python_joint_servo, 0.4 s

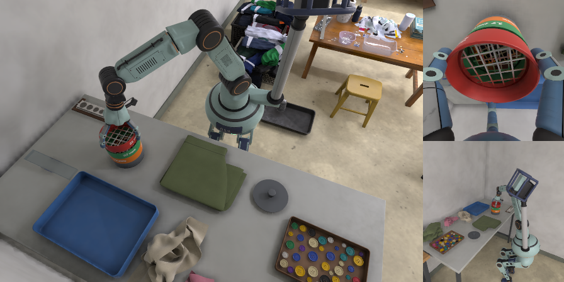R joints 47 14 87 12 58 -91, 397 -385 151, 17 -14 -98, 76 65 4, 135, tips 0 -80 147, 65 34 147, -66 33 147. Torso joints 104. Base. Camera 901 114 968, -56 -14 -82, -23 97 0
arm.servo_j([0.823, 0.251, 1.511, 0.214, 1.015, -1.588])
arm.gripper.move(0.135)
arm.move_thumb(0.000, -0.080, 0.147)
arm.move_index(0.065, 0.034, 0.147)
arm.move_middle(-0.066, 0.033, 0.147)
torso.move(0.104)
base.move(0.000, 0.000, 0.000)

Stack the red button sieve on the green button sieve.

arm.servo_j([0.817, 0.258, 1.539, 0.215, 0.976, -1.591])
arm.gripper.move(0.120)
arm.move_thumb(0.002, -0.067, 0.151)
arm.move_index(0.048, 0.020, 0.150)
arm.move_middle(-0.054, 0.022, 0.150)
